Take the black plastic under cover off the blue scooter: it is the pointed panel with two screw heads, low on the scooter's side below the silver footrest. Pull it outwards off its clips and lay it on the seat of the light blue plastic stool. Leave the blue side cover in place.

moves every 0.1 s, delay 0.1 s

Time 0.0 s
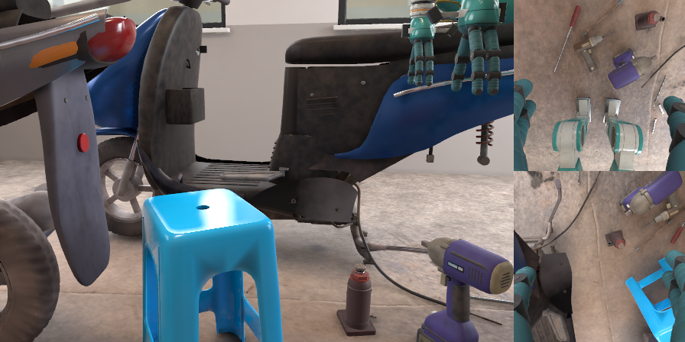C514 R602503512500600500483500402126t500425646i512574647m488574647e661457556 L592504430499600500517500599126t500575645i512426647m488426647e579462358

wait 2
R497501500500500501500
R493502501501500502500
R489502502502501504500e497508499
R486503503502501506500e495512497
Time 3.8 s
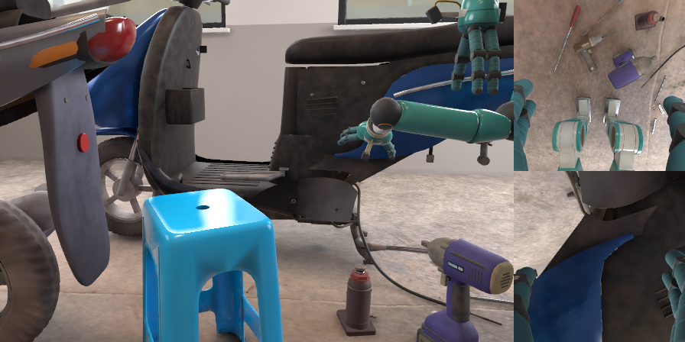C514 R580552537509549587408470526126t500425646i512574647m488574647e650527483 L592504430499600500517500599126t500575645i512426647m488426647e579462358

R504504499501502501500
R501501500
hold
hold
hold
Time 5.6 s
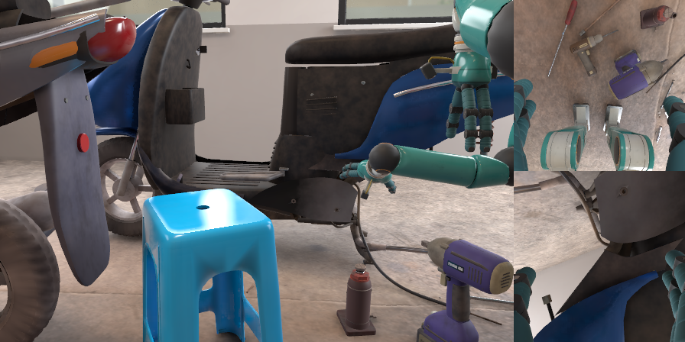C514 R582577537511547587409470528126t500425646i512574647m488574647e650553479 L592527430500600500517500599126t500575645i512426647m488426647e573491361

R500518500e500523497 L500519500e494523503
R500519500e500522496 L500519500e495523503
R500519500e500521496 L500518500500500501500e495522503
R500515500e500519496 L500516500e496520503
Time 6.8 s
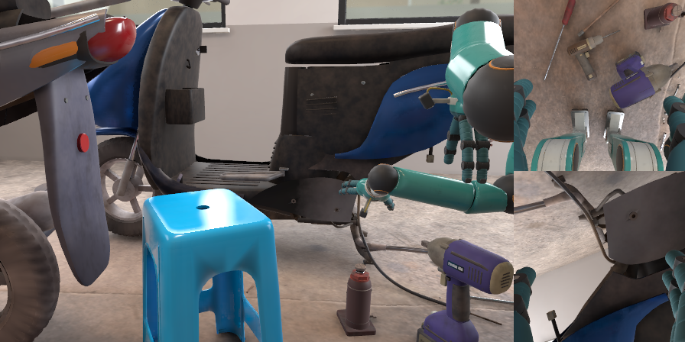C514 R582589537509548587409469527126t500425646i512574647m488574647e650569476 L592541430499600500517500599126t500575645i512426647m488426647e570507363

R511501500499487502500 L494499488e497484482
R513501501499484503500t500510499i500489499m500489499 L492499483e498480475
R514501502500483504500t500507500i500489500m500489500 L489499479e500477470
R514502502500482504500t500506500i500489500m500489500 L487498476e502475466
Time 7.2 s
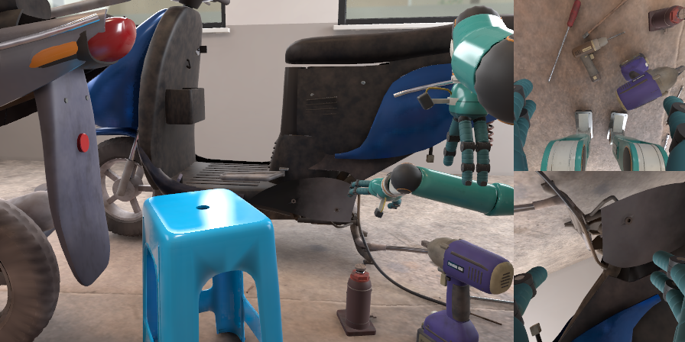C514 R586590537489548587407465508104t500438646i512560647m488560647e664572477 L589540424499600500517500599126t500575645i512426647m488426647e569501356

R514503502499481504500t500505500i500488500m500488500 L485498473e505482465
R514503503499481504500t500506500i500489500m500489500 L485498471e508491465
R514503504499482504500t500507500i500488500m500488500 L485498470e510495466
R514504504499482504500t500508500i500488500m500488500 L485498471e511495468
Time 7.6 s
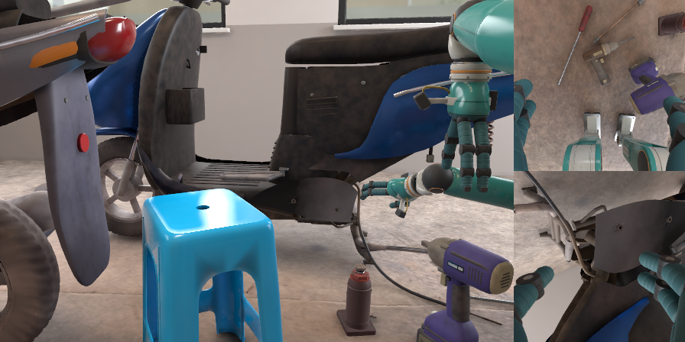C514 R591591538463548580410459483084t500445646i512546647m488546647e685571483 L583539412499600500517500599126t500575645i512426647m488426647e571494341

R513506505499481504500t500509500i500490500m500490500 L485498472e512494470
R513506505499481504500t500509500i500495500m500495500 L486498474
R512506506499483504500t500509500i500496500m500496500 L488499477
R511506505499485504500t500509500 L490499481
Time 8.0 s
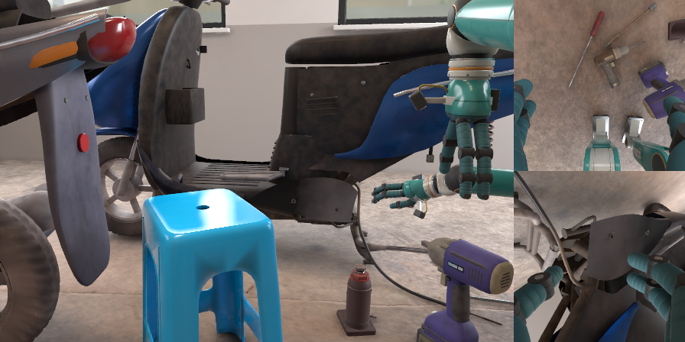C514 R597593540440546566421454460064t500455646i512536647m488536647e704565494 L576539400499600500517500599126t500575645i512426647m488426647e576491328

R509505504500487503500t500503499i500496499m500496499 L493499487
R507504504500490502500t500516497i500486497m500486497 L495500492
R504503503499494501500t500503500i500498500m500498500 L497500496
Rt500516497i500491498m500491498
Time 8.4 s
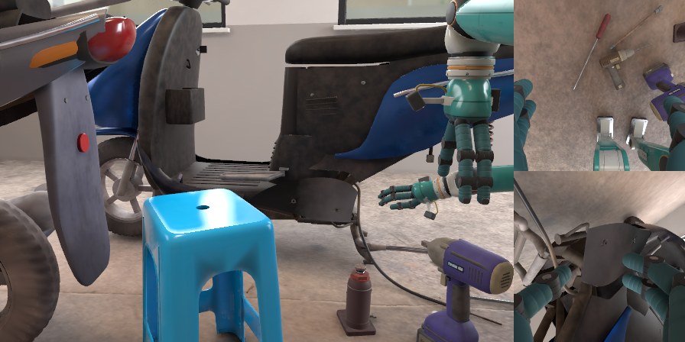C514 R600594541429543555430450448052t500463645i512531646m488531646e715557503 L574538395499600500517500599126t500575645i512426647m488426647e579490321

Rt500496501i500507501m500507501
Ri500506501m500506501
hold
Rt500498501i500502501m500502501
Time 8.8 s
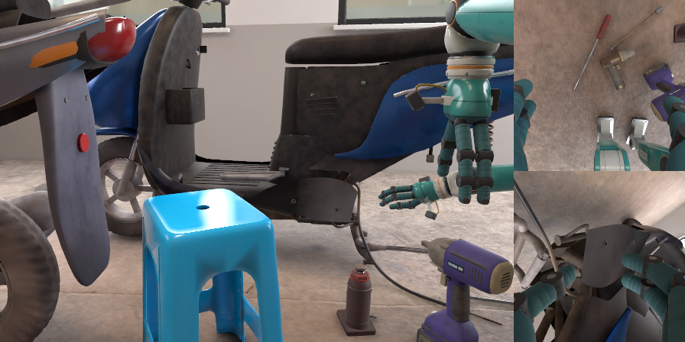C514 R600595541427543553431450447048t500467645i512532646m488532646e716556504 L573538395499600500517500599126t500575645i512426647m488426647e579490321

R498503509501499501500
R495507521501498502500
R491512532500496504500
R487514538500494505500
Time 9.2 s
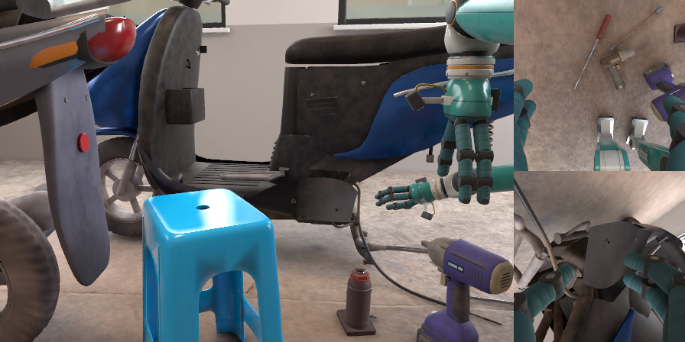C514 R599596546426542553433449446050t500466646i512533647m488533647e715556506 L573538395499600500517500599126t500575645i512426647m488426647e579490321

R482514538500493506500
R476514535501493506500
R472512527501493505500
R471509519500495504500
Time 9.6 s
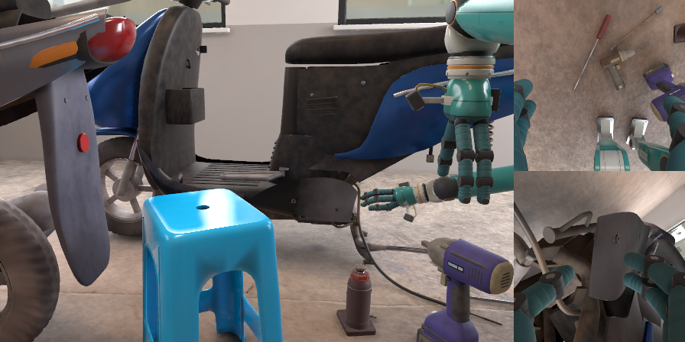C514 R590603563417534544444444439050t500466646i512532647m488532647e707557513 L573538395499600500517500599126t500575645i512426647m488426647e579490321

R474505513500497503500
R479503508
R484502505
R488501503
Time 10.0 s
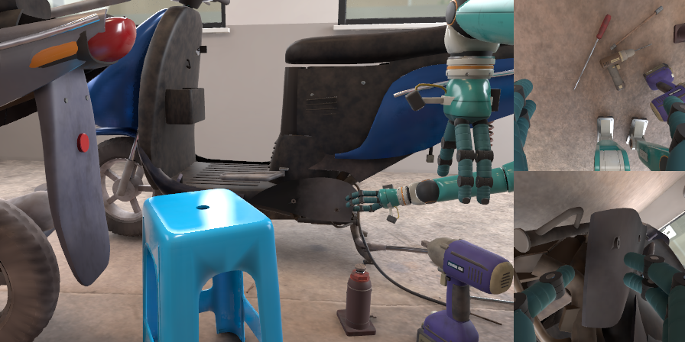C514 R579605568414530541449442436050t500466646i512532647m488532647e695561516 L573538395499600500517500599126t500575645i512426647m488426647e579490321

R493500501
hold
hold
Rt500503500i500497500m500497500
Rt500511500i500489500m500489500
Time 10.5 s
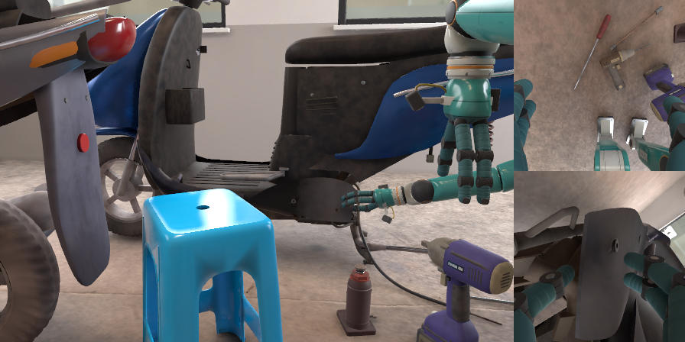C514 R577605569414531541449442437050t500466646i512532647m488532647e691561517 L573538395499600500517500599126t500575645i512426647m488426647e579490321

Rt500512500i500488500m500488500
Rt500513500i500487500m500487500
Rt500513500i500487500m500487500
Rt500504499i500497499m500497499
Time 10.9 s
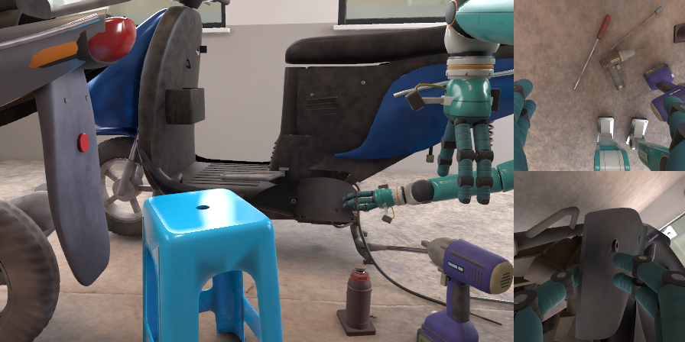C514 R577605569414531541449442437024t500479646i512520647m488520647e692561517 L573538395499600500517500599126t500575645i512426647m488426647e579490321

Rt500513494i500491496m500491496
Rt500526485i500482491m500480490
Rt500537476i500473486m500471485
Rt500535478
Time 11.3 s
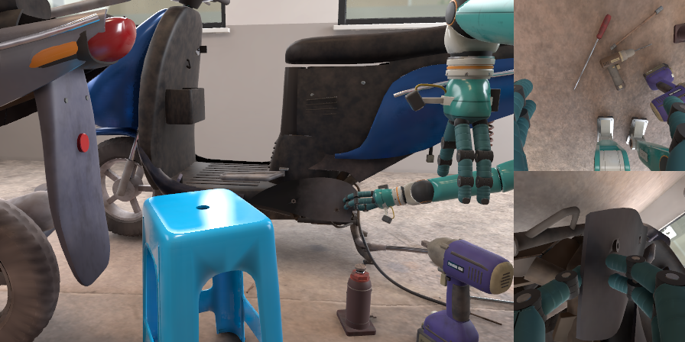C514 R577605569414531541449442436015t500483644i512514645m488516646e691561517 L573538395499600500517500599126t500575645i512426647m488426647e579490321

Rt500535477i500473486m500471485
Rt500535478
hold
hold
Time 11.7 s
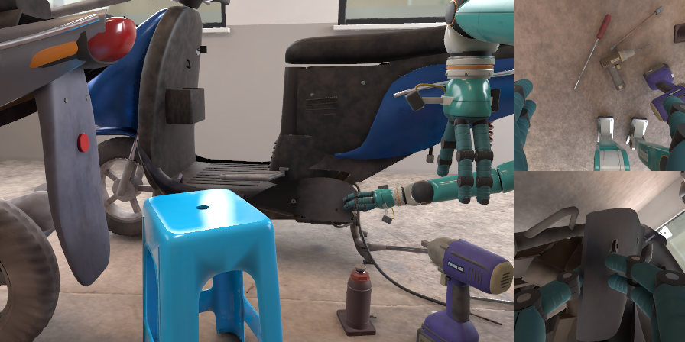C514 R577605569413529539451441435014t500484644i512514645m488516645e691561516 L573538395499600500517500599126t500575645i512426647m488426647e579490321

R500500497
R500500495
R500501493
R499501491499502499500
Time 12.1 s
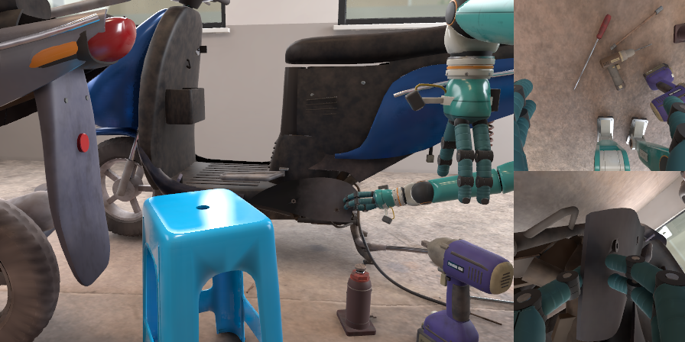C514 R577605569413529539451442435014t500484644i512514645m488516645e691561516 L573538395499600500517500599126t500575645i512426647m488426647e579490321

R499502488499501499500
R499502485499500499500
R498502482499499500500
R500502489500500500500
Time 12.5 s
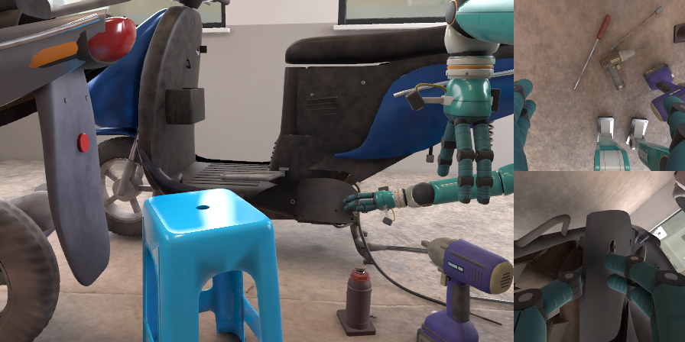C514 R576605566411527537454441434011t500486643i512513645m488515645e691562514 L573538395499600500517500599126t500575645i512426647m488426647e579490321

R501502490500498501500
R501500488499497503500
R498496484499495505500t500529481i500474486m500471485
R497494481500493507500
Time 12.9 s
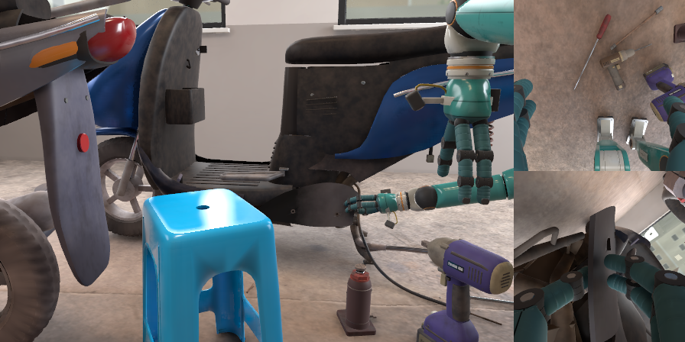C514 R575605560408524532460439432008t500489642i512513644m488515645e691564510 L573538395499600500517500599126t500575645i512426647m488426647e579490321

R497491478501492508500t500527483i500473486m500470484
R496489476500492508500
R496487476500492507500t500524486i500471484m500469482
R496486478500493507500t500522488i500470483
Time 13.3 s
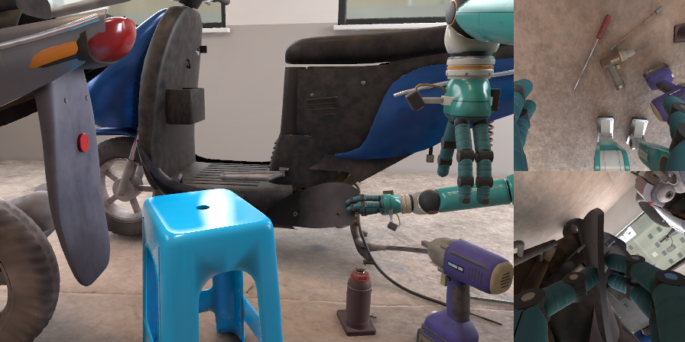C514 R573601550403513521476435428005t500493639i512514646m488516647e692566505 L573538395499600500517500599126t500575645i512426647m488426647e579490321

R497488482500494506500
R497489486501496504500t500519491i500469482m500468481
R498493492501497503500
hold
